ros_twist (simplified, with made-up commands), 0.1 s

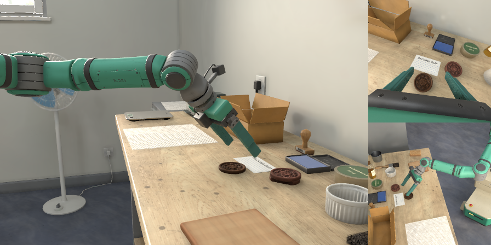R 772 -412 72, 57 -34 -75, -52 -86 -1, 105. Camera -26 -709 323, 84 50 -22, 51 -86 -1

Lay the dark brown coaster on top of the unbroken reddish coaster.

twist: {linear: {x: -0.035, y: 0.033, z: -0.130}, angular: {x: -0.01, y: -0.01, z: 0.10}}
gripper: {position: 0.105}
